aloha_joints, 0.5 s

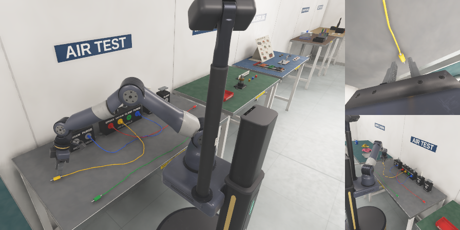R joints -44 61 53 12 51 -37, 510 484 54, 8 30 -95, -96 27 1, 32. Torso joints 526. Base. Camera -366 724 800, 56 -66 -50, -75 -66 3
[-0.766, 1.069, 0.923, 0.210, 0.890, -0.638, 0.29, 0.526, 0.000, 0.000, 0.000]

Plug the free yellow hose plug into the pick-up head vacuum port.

[-0.769, 1.101, 0.902, 0.214, 0.881, -0.648, 0.29, 0.526, 0.000, 0.000, 0.000]
